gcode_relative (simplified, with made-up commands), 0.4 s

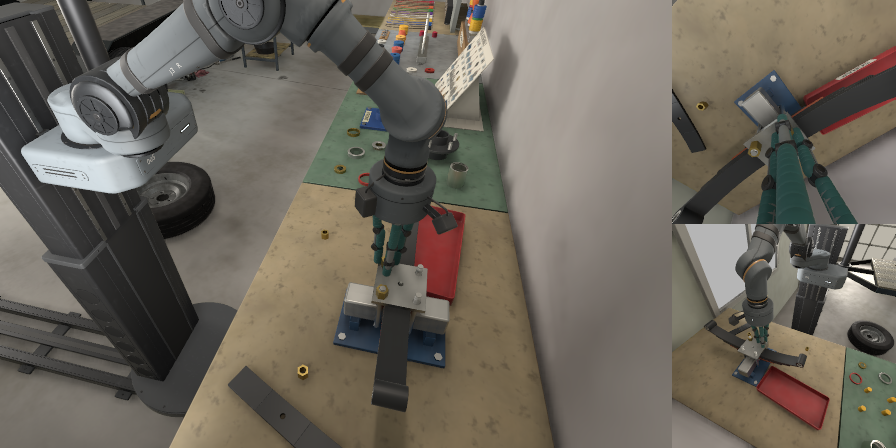R 641 -81 163, -1 0 -100, -10 99 0, 23. Base. Camera 633 -539 669, -14 72 -68, 98 21 2

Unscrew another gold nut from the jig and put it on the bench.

G91 G1 X-0.4 Y-0.4 Z0.1 A0.1 B0.0 C-1.0 S13.5
